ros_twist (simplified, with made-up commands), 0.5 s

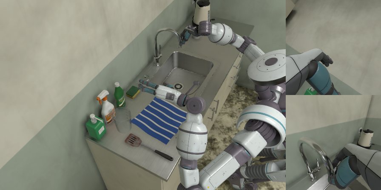R 786 -328 252, 45 29 -85, 54 -84 0, 11, tips 21 37 153, 30 73 155, 6 63 152. L 628 336 466, 84 -46 -30, -55 -72 -43, 119, tips 21 13 152, 30 -130 154, 6 -130 154. Camera 119 1133 1397, 41 -55 -73, -85 -52 -8

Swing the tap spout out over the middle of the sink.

right_twist: {linear: {x: -0.009, y: 0.074, z: 0.001}, angular: {x: 0.00, y: 0.01, z: -0.27}}
right_gripper: {position: 0.000}
right_thumb: {thumb_x: 0.000, thumb_y: 0.000, thumb_z: 0.000}
right_index: {index_x: -0.001, index_y: 0.004, index_z: 0.002}
right_middle: {middle_x: 0.000, middle_y: -0.001, middle_z: 0.000}
left_twist: {linear: {x: 0.000, y: 0.000, z: 0.000}, angular: {x: 0.00, y: 0.00, z: 0.00}}
left_gripper: {position: 0.119}
left_thumb: {thumb_x: 0.000, thumb_y: 0.000, thumb_z: 0.000}
left_index: {index_x: 0.000, index_y: 0.000, index_z: 0.000}
left_middle: {middle_x: 0.000, middle_y: 0.000, middle_z: 0.000}
